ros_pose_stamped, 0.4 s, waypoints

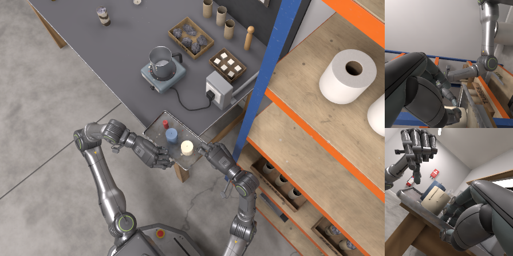R 560 240 10, 2 76 -65, -8 65 76, 9, tips 17 38 148, 28 64 148, 7 65 148, -12 51 66, -26 50 61. L 427 301 57, 66 -39 -64, 27 92 -28, 28, tips 18 -24 148, 18 -87 149, 7 -52 88, -12 -48 78, -25 -47 70. Camera 267 -63 1448, 22 26 -94, 74 -67 -2
right_pose: {position: {x: 0.5596, y: 0.2397, z: 0.0104}, orientation: {x: -0.031, y: 0.907, z: 0.418, w: 0.024}}
right_gripper: {position: 0.0086}
right_thumb: {thumb_x: 0.0169, thumb_y: 0.0384, thumb_z: 0.1477}
right_index: {index_x: 0.0281, index_y: 0.0643, index_z: 0.1484}
right_middle: {middle_x: 0.0066, middle_y: 0.0653, middle_z: 0.1483}
right_ring: {ring_x: -0.0118, ring_y: 0.0513, ring_z: 0.0665}
right_little: {little_x: -0.0259, little_y: 0.0497, little_z: 0.0606}
left_pose: {position: {x: 0.4272, y: 0.3011, z: 0.0570}, orientation: {x: 0.070, y: 0.904, z: -0.185, w: 0.379}}
left_gripper: {position: 0.0279}
left_thumb: {thumb_x: 0.0177, thumb_y: -0.0239, thumb_z: 0.1480}
left_index: {index_x: 0.0176, index_y: -0.0871, index_z: 0.1490}
left_middle: {middle_x: 0.0074, middle_y: -0.0520, middle_z: 0.0880}
left_ring: {ring_x: -0.0117, ring_y: -0.0479, ring_z: 0.0783}
left_little: {little_x: -0.0252, little_y: -0.0469, little_z: 0.0702}

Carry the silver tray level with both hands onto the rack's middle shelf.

right_pose: {position: {x: 0.5589, y: 0.2408, z: 0.0110}, orientation: {x: -0.022, y: 0.912, z: 0.409, w: 0.031}}
right_gripper: {position: 0.0000}
right_thumb: {thumb_x: 0.0176, thumb_y: 0.0680, thumb_z: 0.1359}
right_index: {index_x: 0.0252, index_y: 0.0519, index_z: 0.1429}
right_middle: {middle_x: 0.0064, middle_y: 0.0578, middle_z: 0.1450}
right_ring: {ring_x: -0.0120, ring_y: 0.0515, ring_z: 0.0663}
right_little: {little_x: -0.0254, little_y: 0.0498, little_z: 0.0604}
left_pose: {position: {x: 0.4210, y: 0.3880, z: 0.0565}, orientation: {x: 0.028, y: 0.926, z: -0.284, w: 0.246}}
left_gripper: {position: 0.0285}
left_thumb: {thumb_x: 0.0177, thumb_y: -0.0236, thumb_z: 0.1480}
left_index: {index_x: 0.0174, index_y: -0.0871, index_z: 0.1490}
left_middle: {middle_x: 0.0073, middle_y: -0.0519, middle_z: 0.0877}
left_little: {little_x: -0.0254, little_y: -0.0471, little_z: 0.0698}
